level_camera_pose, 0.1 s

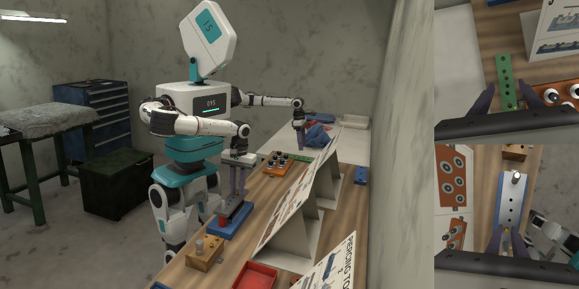R 91 579 1097, 0 100 0, -90 0 44, 24. L 515 600 1719, 18 98 -10, -47 0 -88, 68. Base. Camera 687, 1 33 94, 100 -2 0
R523645524500600500410500544024 L629650680518598490453500412068 B500500500

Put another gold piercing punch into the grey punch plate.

R523642524
